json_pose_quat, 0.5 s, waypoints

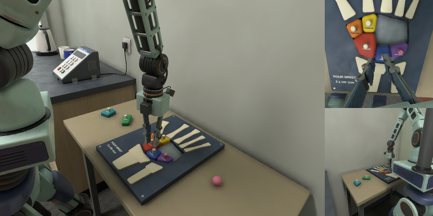R 398 -15 84, 0 0 -100, 53 -85 0, 24. Base. Camera 152 -527 516, 43 77 -47, 89 -46 5
{"arm": {"position": [0.398, -0.015, 0.084], "rotation": [0.000, 0.961, 0.277, 0.002], "gripper": 0.024}, "base": [0.000, 0.000, 0.000]}

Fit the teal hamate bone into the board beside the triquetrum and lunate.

{"arm": {"position": [0.364, 0.173, 0.101], "rotation": [-0.002, 0.962, 0.273, 0.001]}}
